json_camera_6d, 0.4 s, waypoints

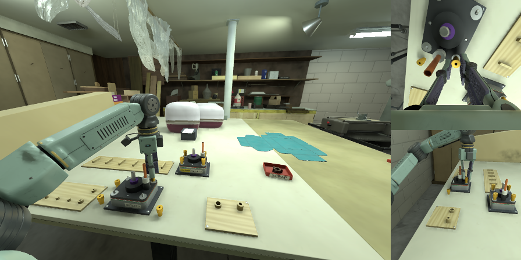R -161 154 486, 0 96 28, -25 -27 93, 18. Base. Camera 377, 0 -96 -28
{"arm": {"position": [-0.161, 0.154, 0.486], "rotation": [-0.969, 0.068, -0.236, -0.246, -0.271, 0.931], "gripper": 0.018}, "base": [0.000, 0.000, 0.000]}

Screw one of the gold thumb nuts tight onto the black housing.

{"arm": {"position": [-0.162, 0.154, 0.486], "rotation": [-0.831, -0.157, 0.533, 0.556, -0.231, 0.798], "gripper": 0.012}, "base": [0.000, 0.000, 0.000]}
